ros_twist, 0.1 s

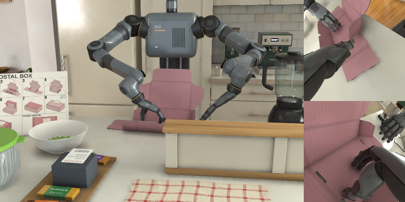R 524 -36 934, 1 0 -100, -17 98 0, 58, tips 18 9 124, 27 83 124, 6 84 124, -16 85 121. L 536 305 981, 2 20 -98, 3 98 20, 28, tips 57 -103 74, 33 -143 96, 6 -153 101, -22 -144 98. Base. Camera 2123 258 1515, -95 -17 -27, -17 98 -2

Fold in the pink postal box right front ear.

right_twist: {linear: {x: 0.000, y: 0.000, z: 0.000}, angular: {x: 0.00, y: 0.00, z: 0.00}}
right_gripper: {position: 0.058}
right_thumb: {thumb_x: 0.000, thumb_y: 0.000, thumb_z: 0.000}
right_index: {index_x: 0.000, index_y: 0.000, index_z: 0.000}
right_middle: {middle_x: 0.000, middle_y: 0.000, middle_z: 0.000}
right_ring: {ring_x: 0.000, ring_y: 0.000, ring_z: 0.000}
left_twist: {linear: {x: 0.148, y: 0.052, z: 0.046}, angular: {x: 0.27, y: -0.01, z: 0.38}}
left_gripper: {position: 0.028}
left_thumb: {thumb_x: 0.000, thumb_y: 0.000, thumb_z: 0.000}
left_index: {index_x: 0.000, index_y: 0.000, index_z: 0.000}
left_middle: {middle_x: 0.000, middle_y: 0.000, middle_z: 0.000}
left_ring: {ring_x: 0.000, ring_y: 0.000, ring_z: 0.000}
cmd_vel: {linear: {x: 0.000, y: 0.000}, angular: {z: 0.00}}
